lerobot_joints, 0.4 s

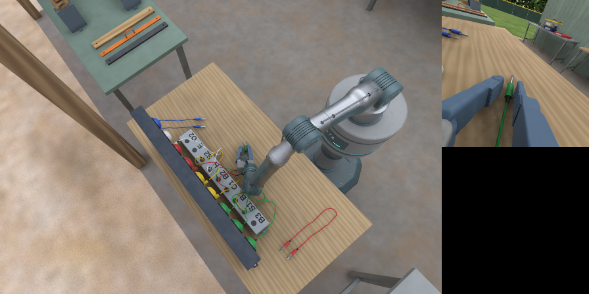R joints 5 74 78 127 -81 155, 516 -238 19, -52 -75 -42, -82 57 0, 23. Torso joints 232. Base. Camera 836 157 1382, -15 -33 -93, -78 61 -9
{"j1.pos": 5.0, "j2.pos": 73.5, "j3.pos": 78.0, "j4.pos": 127.1, "j5.pos": -81.0, "j6.pos": 155.4, "grip.pos": 26, "t1.pos": 232.2, "forward.pos": 0.0, "left.pos": 0.0, "turn_left.pos": 0.0}

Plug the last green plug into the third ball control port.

{"j1.pos": 5.0, "j2.pos": 73.8, "j3.pos": 77.9, "j4.pos": 127.1, "j5.pos": -80.8, "j6.pos": 155.5, "grip.pos": 0, "t1.pos": 231.9, "forward.pos": 0.1, "left.pos": 0.0, "turn_left.pos": 0.0}
